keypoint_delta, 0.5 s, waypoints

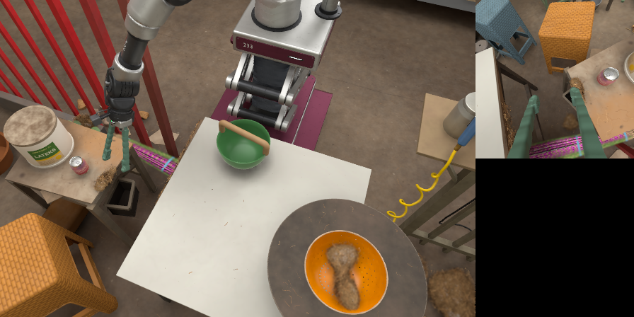R -387 921 555, -25 86 -45, -84 4 54, 66. Camera 1519, 0 85 52, 100 0 0

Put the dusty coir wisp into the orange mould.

R447497552482492489483486491
